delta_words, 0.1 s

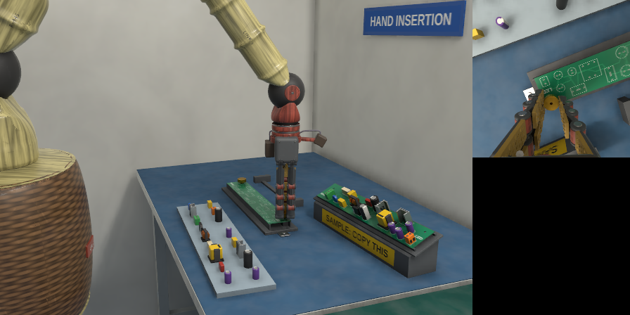R 108 414 1105, -1 100 0, 2 0 100, 23. Base. Camera 466, 0 25 97, 100 2 0

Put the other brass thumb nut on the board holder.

R down 3 tipaway 0 close 10 B500500500
